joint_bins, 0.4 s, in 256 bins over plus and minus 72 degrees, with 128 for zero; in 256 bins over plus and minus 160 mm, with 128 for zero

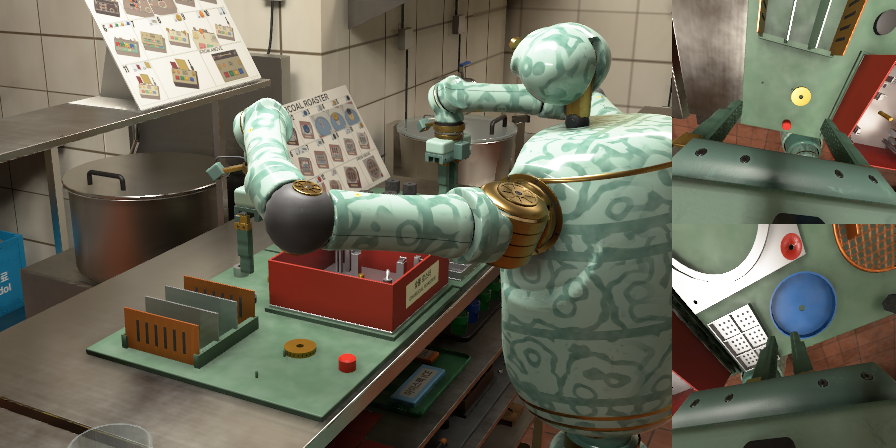R joints 111 54 -95 98 134 -114 83, 513 -304 1001, -1 -1 -100, -4 -100 1, 19. L joints 120 65 -95 108 147 -125 97, 453 341 1057, -1 0 -100, 17 -99 -1, 110. Torso joints 278. Base. Camera -484 1322 1567, 60 -74 -32, -78 -63 -1

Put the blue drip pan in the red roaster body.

114 123 128 130 111 142 125 44 128 128 128 128 128 128 128 255 128 128 128 128
